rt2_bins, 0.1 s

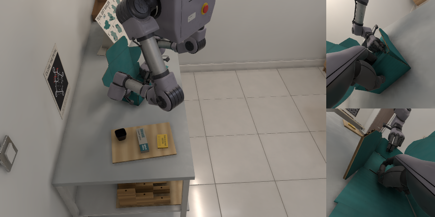R 263 -48 -15, -9 40 -91, -18 89 41, 0, tips 33 78 94, 26 110 121, 5 40 64, -11 38 59, -27 37 54. L 214 155 52, 33 -13 -93, -21 96 -21, 4, tips 14 -39 122, 21 -57 124, 5 -58 123, -12 -44 55, -28 -40 51. Base. Camera -653 885 1110, 45 -53 -72, -77 -64 -2

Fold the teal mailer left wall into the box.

0 128 128 128 128 128 128 255 128 128 128 128 128 128 128 128 128 128 128 128 128 128 128 128 128 128 125 138 126 255 128 128 128 128 128 128 128 128 128 128 128 128 128 128 128 128 128 128
